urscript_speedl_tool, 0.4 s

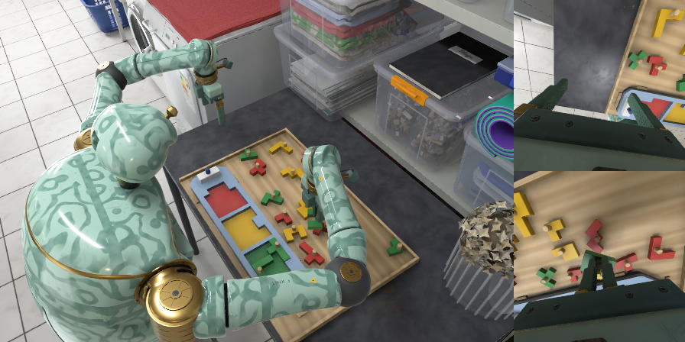R 103 914 658, 1 100 1, 46 0 -89, 10. L -200 844 1035, 0 100 -1, 51 -1 -86, 110. Base. Camera 1014, -5 74 67, 100 7 0

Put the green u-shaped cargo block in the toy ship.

speedl(in_tool([-0.218, 0.118, 0.002, 0.01, -0.01, 1.30]), a=5) # right
rq_move(255) # right
speedl(in_tool([0.000, 0.000, 0.000, 0.00, 0.00, 0.00]), a=5) # left
rq_move(0) # left
set_base([0.000, 0.000, 0.000])
